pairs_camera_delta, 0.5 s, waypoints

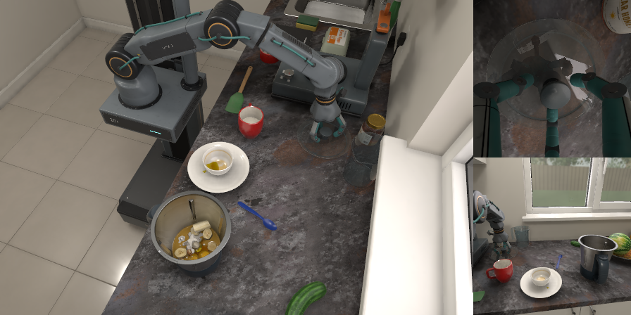R 301 -87 1149, 18 62 76, 21 73 -65, 58, tips 0 -37 146, 32 18 147, -32 19 147. Camera 916, 0 -58 -81

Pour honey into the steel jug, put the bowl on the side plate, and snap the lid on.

position x=+0 y=+0 z=+0 grip=-34 thumb thumb_x=+0 thumb_y=+19 thumb_z=+1 index index_x=-9 index_y=-5 index_z=+0 middle middle_x=+16 middle_y=-10 middle_z=+0
